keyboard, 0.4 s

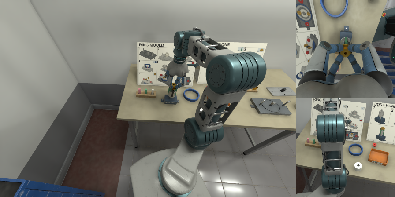R 153 495 526, 0 100 0, -70 0 -72, 25, tips 0 -22 156, 22 0 157, 0 22 157, -22 0 157. Camera 653, 0 77 64, 100 0 0

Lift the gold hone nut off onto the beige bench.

> r3 q11 x15
